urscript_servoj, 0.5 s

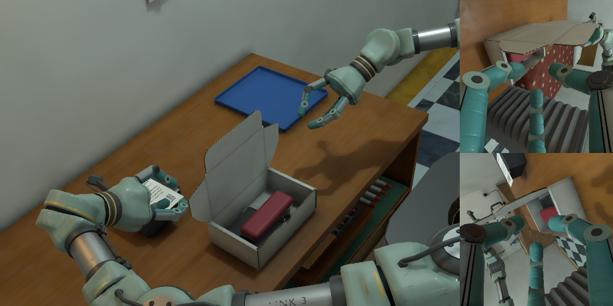R joints 65 63 -80 96 -59 43 -32, 541 -208 164, 32 81 -49, -80 -4 -60, 34, tips 0 -25 147, 22 13 147, -22 13 147. L joints 75 45 -73 64 -72 91 -84, 587 198 221, -2 -86 -52, 40 -48 78, 33, tips 0 25 147, 21 -12 147, -21 -12 147. Torso joints 410. Base. Camera -29 674 963, 53 -55 -65, -77 -63 -9
servoj([1.1428, 1.0917, -1.3952, 1.6816, -1.0253, 0.7556, -0.5544]) # right
rq_move(194) # right
set_thumb([0.000, -0.025, 0.147]) # right
set_index([0.022, 0.013, 0.147]) # right
set_middle([-0.022, 0.013, 0.147]) # right
servoj([1.3012, 0.7822, -1.2689, 1.1091, -1.2564, 1.5960, -1.4688]) # left
rq_move(195) # left
set_thumb([0.000, 0.025, 0.147]) # left
set_index([0.021, -0.012, 0.147]) # left
set_middle([-0.021, -0.012, 0.147]) # left
set_torso([0.410])
set_base([0.000, 0.000, 0.0000])

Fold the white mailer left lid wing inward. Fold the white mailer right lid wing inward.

servoj([1.0258, 0.7976, -1.1784, 1.0920, -0.8506, 1.3714, -1.5070]) # right
servoj([1.0410, 0.7354, -1.1080, 0.9619, -0.9990, 1.5582, -1.6270]) # left
set_thumb([0.000, 0.026, 0.146]) # left
set_index([0.021, -0.013, 0.147]) # left
set_middle([-0.021, -0.013, 0.147]) # left
set_base([0.000, 0.000, -0.0001])
